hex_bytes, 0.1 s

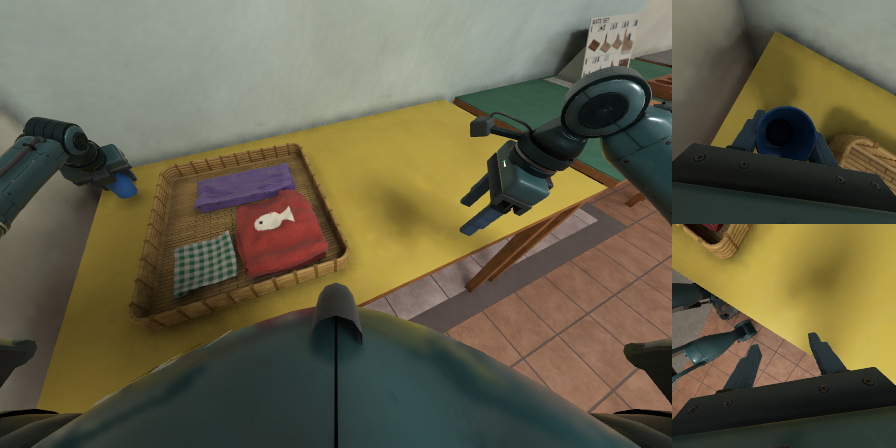R 246 309 285, -24 97 9, 35 0 94, 66. L -593 399 489, -33 84 42, 78 -1 63, 53. Base. Head 0 50. Camera 459, 0 77 64, 100 0 0

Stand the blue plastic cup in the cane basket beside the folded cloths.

80080080080080080065A84881977A8008008008AD800800800800800
